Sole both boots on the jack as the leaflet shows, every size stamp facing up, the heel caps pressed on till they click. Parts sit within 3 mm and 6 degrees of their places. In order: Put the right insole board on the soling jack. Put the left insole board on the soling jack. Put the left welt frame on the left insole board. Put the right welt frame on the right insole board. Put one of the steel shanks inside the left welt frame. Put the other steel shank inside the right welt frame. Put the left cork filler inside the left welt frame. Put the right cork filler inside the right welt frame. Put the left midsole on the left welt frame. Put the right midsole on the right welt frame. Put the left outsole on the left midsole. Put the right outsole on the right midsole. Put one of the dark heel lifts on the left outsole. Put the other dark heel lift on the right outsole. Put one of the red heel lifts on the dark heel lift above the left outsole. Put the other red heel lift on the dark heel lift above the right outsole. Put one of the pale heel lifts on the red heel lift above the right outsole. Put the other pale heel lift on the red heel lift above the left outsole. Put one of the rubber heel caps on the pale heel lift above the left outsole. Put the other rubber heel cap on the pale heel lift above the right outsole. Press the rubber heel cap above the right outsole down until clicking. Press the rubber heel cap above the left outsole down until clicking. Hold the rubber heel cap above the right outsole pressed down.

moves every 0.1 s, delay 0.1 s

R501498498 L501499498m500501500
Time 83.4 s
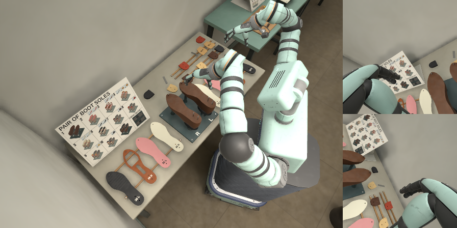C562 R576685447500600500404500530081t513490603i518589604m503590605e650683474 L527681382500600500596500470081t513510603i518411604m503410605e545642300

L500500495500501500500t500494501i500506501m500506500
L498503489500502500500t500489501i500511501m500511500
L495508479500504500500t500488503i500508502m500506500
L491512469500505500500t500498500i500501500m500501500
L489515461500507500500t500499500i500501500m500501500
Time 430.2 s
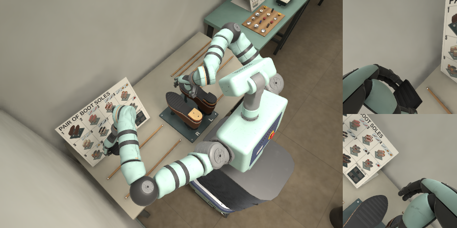C562 R512707394500600500425500566071t512497604i518581605m503581605e566668444 L436722329501600501568499574046t513490604i518431605m503430605e478677276

hold
hold
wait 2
L503497500
hold
hold
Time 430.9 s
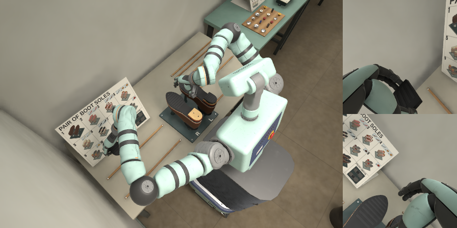C562 R512707394500600500425500566071t512497604i518581605m503581605e566668444 L436722329500600500568500574046t513490604i518431605m503430605e478677277

hold
B499497500
Lt502488499i499506500 B497490500
B494481500
B490472500
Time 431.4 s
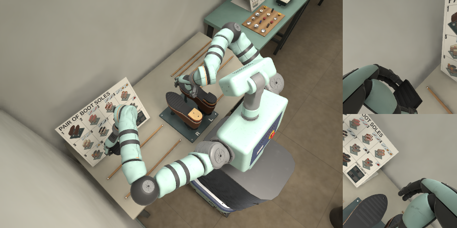C562 R515708396501600500425500566071t512497604i518581605m503581605e570668447 L439723331501600500568499574046t514489604i517430605m503430605e482677279

B487464500
L505496501 B485457500
B483451499
Lt499489499 B481445499
B480441500
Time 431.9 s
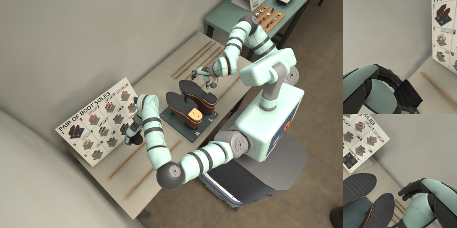C562 R539707409500600500425500566071t512497604i518581605m503581605e593668459 L463722344500600500568500573046t514489604i517430605m503430605e505677292

B479439500
B478437500
B478436500
B479438499
B480440499
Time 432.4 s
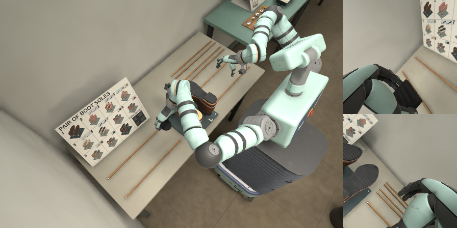C562 R572707427500600500425500566071t512497604i518581605m503581605e626668477 L496722362500600500568500573046t513489604i517431605m503430605e537677309

B481444500
B482448500
B484454500
B486461500
B489469500
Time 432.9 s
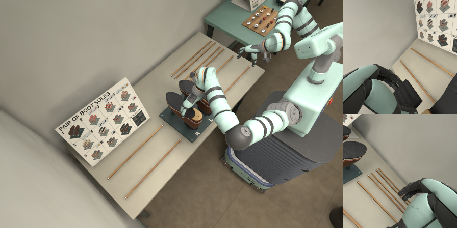C562 R598707441500600500425500566071t512497604i518581605m503581605e651668490 L522721377500600500568500573046t513489604i517431605m503430605e563677323

B492477500
B495485500
hold
hold
hold
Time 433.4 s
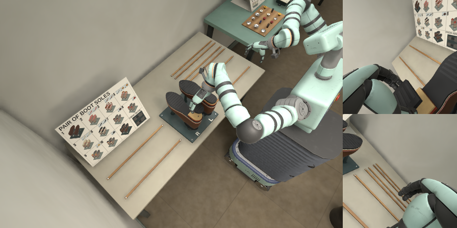C562 R604707445500600500425500566071t512497604i518581605m503581605e657668494 L528722380500600500568500573046t513489604i517431605m503430605e569677327

Lt499489499i501507500
hold
hold
hold
hold
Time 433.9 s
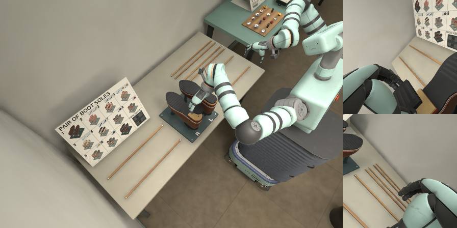C562 R604707444500600500425500566071t512497604i518581605m503581605e657668494 L528722380500600500568500573046t512490604i518431606m503430605e569677327

hold
L501502499
L501507498
L499512497
L498516496500499500500
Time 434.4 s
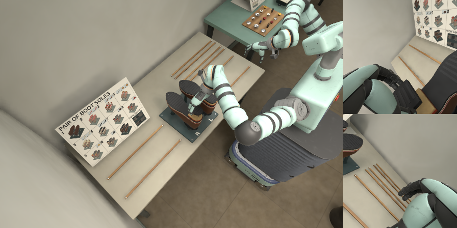C562 R604707444500600500425500566071t512497604i518581605m503581605e657668494 L527726379500600500568500573046t512490604i518431606m503430605e569678326

L499514496
L501509497
L501504499
Lt502488499i499506499
hold
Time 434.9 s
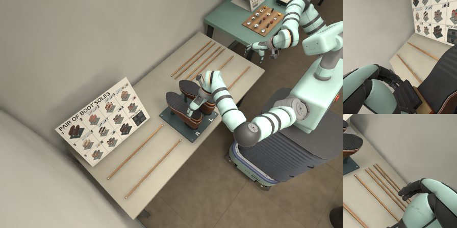C562 R603707444500600500425500566071t512497604i518581605m503581605e657668494 L526731378500600500567500574047t512490604i518431606m503430605e568680326

hold
L504500501501499501500
L507501503501499502500
L506502503
L504503502
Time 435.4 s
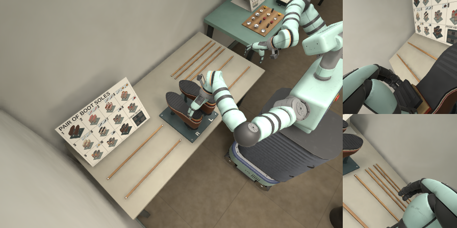C562 R603707444500600500425500566071t512497604i518581605m503581605e657668494 L527732379498600501567501574047t514490605i517431605m503430605e568680326

L503503500
L502502500
hold
Lt499488499
hold
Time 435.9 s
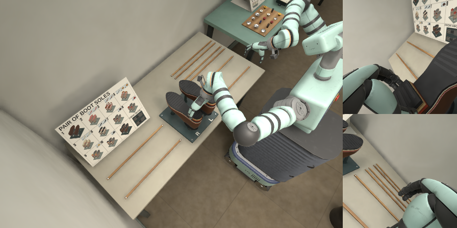C562 R603707444500600500425500566071t512497604i518581605m503581605e657668494 L527734379499600501567500575047t514490605i517430605m503430605e568680326

hold
Lt500494500i500503500m500502500
Lt501500500i500499500m500501500
Lt501501500m500499500
Lt501501500i500498500m500498500
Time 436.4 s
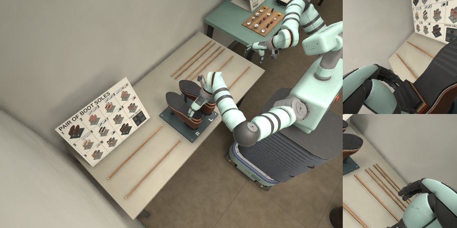C562 R603707444500600500425500566071t512497604i518581605m503581605e657668494 L527734379499600501567500575050t513491605i517429605m503429605e568680326

Lt500502500i500498500m500498500
Lt500503500i500497500m500497500
Lt500504500
Lt500503500m500499500
L501496500
L502492500
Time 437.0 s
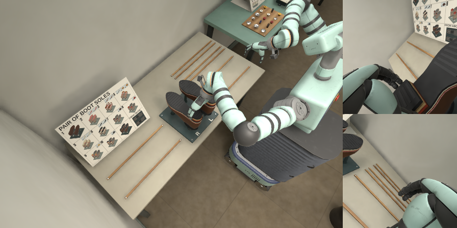C562 R603707444500600500425500566071t512497604i518581605m503581605e657668494 L527734379499600501567500575057t513495605i518426605m503426605e568680326

L502489500
L502488500
L502490499
hold
hold
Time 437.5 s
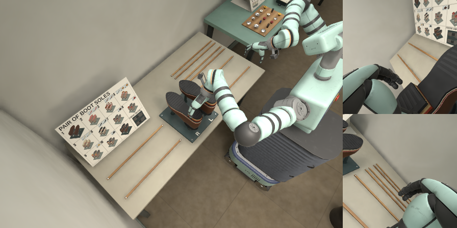C562 R603707444500600500425500566071t512497604i518581605m503581605e657668494 L528730379499600501567500575057t513495605i518426605m503426605e569679326

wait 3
Lt513494501i501492499m500497500
Lt536473495i502476494m500485500
Lt546452481i503466486m500468497
Lt531438466i504466481m500455485
Lt500440462i503480486m501462481
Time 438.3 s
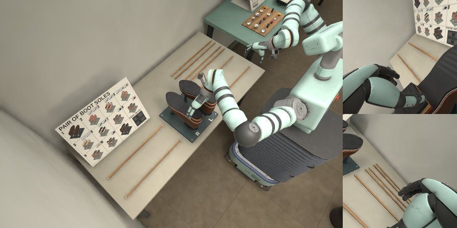C562 R603707444500600500425500566071t512497604i518581605m503581605e657668494 L528730379499600501567500575051t556464596i520398597m503402605e569679326

Lt488460473i502490492
Lt486479485i501495495m500495496
Lt493496499i497506505m500505504
Lt496511508i492531520m499539518
Lt491524512i492558522m500576502
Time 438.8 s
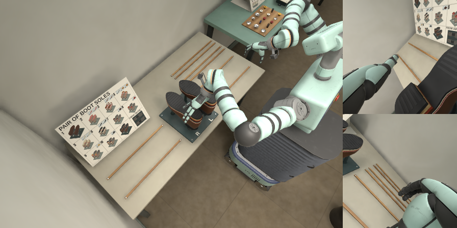C562 R603707444500600500425500566071t512497604i518581605m503581605e657668494 L528730379499600501567500575019t549415564i520387590m504378592e569679326

Lt482534507i496564511m502578471
Lt473538496i499544502m502549461
Lt480527494
Lt487516495i500507498
Lt494504498i500504499m500501494
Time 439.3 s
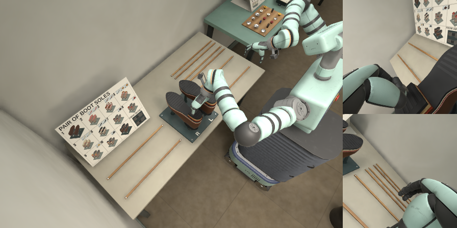C562 R603707444500600500425500566071t512497604i518581605m503581605e657668494 L528730379499600501567500575000t523459569i514455606m505463568e569679326

Lt497502499i500503499
L501498500501502500500
L502497500501505500500i500501500
L502497500500509500500t499501500i500501500
L502497500500513501500
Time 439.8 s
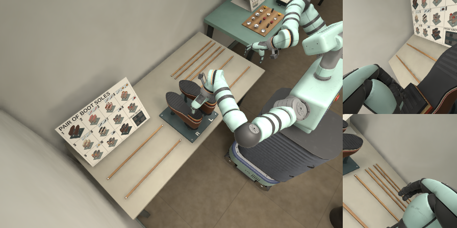C562 R603707444500600500425500566071t512497604i518581605m503581605e657668494 L528730379499600502569500572000t518462567i514459605m505464563e569680325

L502497499500516501500t500501500
L502498498499518500500
L503498499499518500500
L503497500500518500500
L502497500500518500500
